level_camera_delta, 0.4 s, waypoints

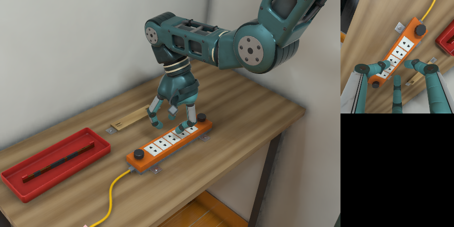R 36 647 807, -11 99 9, -77 -14 62, 38, tips 0 -27 152, 24 14 152, -23 13 152. Base. Camera 733, 3 61 79, 100 -5 0

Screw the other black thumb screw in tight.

R478501479499403496501t500500500i501500499m500500499 B500500500
